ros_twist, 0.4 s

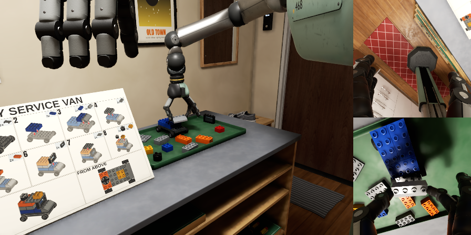R 441 -523 96, -3 -2 -100, -86 -51 4, 57, tips 0 -42 145, 23 83 143, 0 32 146, -23 80 145. L 438 209 396, 0 0 -100, 0 -100 0, 126, tips 0 76 145, 23 -74 147, 0 -74 147, -23 -74 147. Base. Camera 339 475 397, 11 -95 -29, -99 -10 -4

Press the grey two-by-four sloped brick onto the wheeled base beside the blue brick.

right_twist: {linear: {x: 0.016, y: -0.001, z: -0.017}, angular: {x: -0.01, y: 0.00, z: 0.49}}
right_gripper: {position: 0.042}
right_thumb: {thumb_x: 0.000, thumb_y: 0.000, thumb_z: 0.000}
right_index: {index_x: 0.000, index_y: -0.011, index_z: 0.005}
right_middle: {middle_x: 0.000, middle_y: 0.000, middle_z: 0.000}
right_ring: {ring_x: 0.000, ring_y: 0.000, ring_z: 0.000}
left_twist: {linear: {x: 0.000, y: 0.000, z: 0.000}, angular: {x: 0.00, y: 0.00, z: 0.00}}
left_gripper: {position: 0.126}
left_thumb: {thumb_x: 0.000, thumb_y: 0.000, thumb_z: 0.000}
left_index: {index_x: 0.000, index_y: 0.000, index_z: 0.000}
left_middle: {middle_x: 0.000, middle_y: 0.000, middle_z: 0.000}
left_ring: {ring_x: 0.000, ring_y: 0.000, ring_z: 0.000}
cmd_vel: {linear: {x: 0.000, y: 0.000}, angular: {z: 0.000}}
